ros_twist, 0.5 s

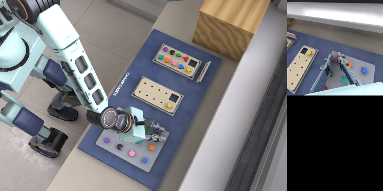R 625 -64 47, 56 28 -78, 45 -89 1, 19. Camera 672 -401 1098, -13 39 -91, 94 35 2

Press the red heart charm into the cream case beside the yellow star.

twist: {linear: {x: -0.008, y: 0.059, z: 0.064}, angular: {x: 0.00, y: 0.00, z: -0.17}}
gripper: {position: 0.000}
